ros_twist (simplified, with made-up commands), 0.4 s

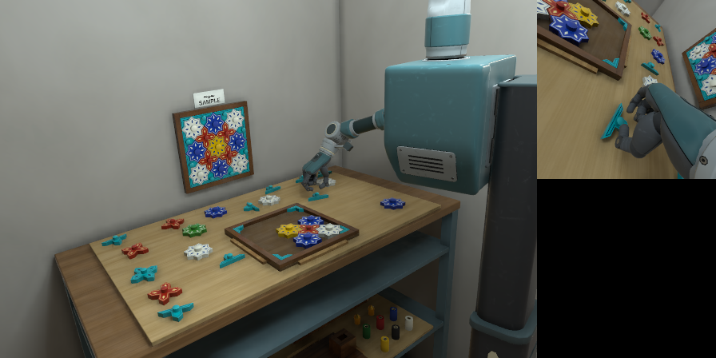R 614 -318 42, -1 1 -100, 40 91 1, 12, tips 18 28 106, 17 66 108, 6 43 74, -10 40 66, -22 39 60. Base. Camera -249 774 580, 67 -66 -33, -72 -69 -8

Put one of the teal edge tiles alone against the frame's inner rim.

twist: {linear: {x: -0.002, y: 0.002, z: -0.047}, angular: {x: 0.00, y: 0.00, z: 0.00}}
gripper: {position: 0.009}
thumb: {thumb_x: 0.000, thumb_y: 0.004, thumb_z: -0.001}
index: {index_x: 0.000, index_y: -0.004, index_z: 0.000}
middle: {middle_x: 0.000, middle_y: 0.000, middle_z: 0.000}
ring: {ring_x: 0.000, ring_y: 0.000, ring_z: 0.000}
little: {little_x: 0.000, little_y: 0.000, little_z: 0.000}
cmd_vel: {linear: {x: 0.000, y: 0.000}, angular: {z: 0.000}}
